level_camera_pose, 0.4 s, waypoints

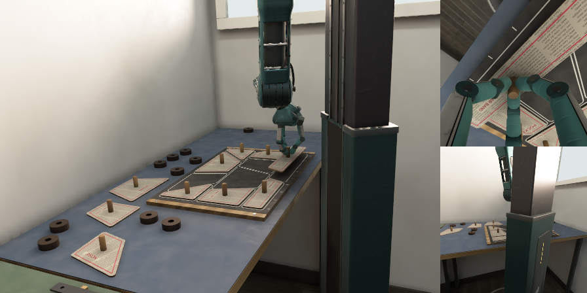R 205 399 1325, -1 100 0, -98 -1 22, 7, tips 0 -12 151, 10 6 150, -10 6 151. Base. Camera 1287, -2 27 96, 100 6 0
R551600581499600500402499522007t500500500i500500500m500500500 B500500500

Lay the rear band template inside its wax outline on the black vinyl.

R552602580500600500402500521017t500523485i471485477m529484476
